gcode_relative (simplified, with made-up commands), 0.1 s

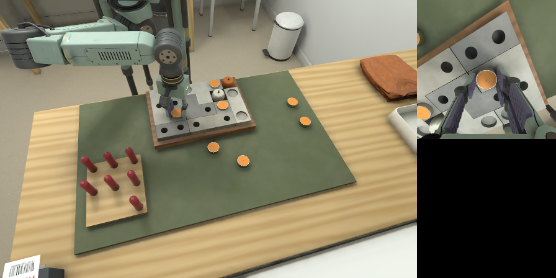R 519 174 78, 1 -1 -100, -23 -97 0, 36. Base. Camera 1011 282 701, -53 0 -85, -4 100 3

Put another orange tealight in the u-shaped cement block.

G91 G1 X0.0 Y0.1 Z-0.8 A0.0 B0.0 C0.0 S33.0
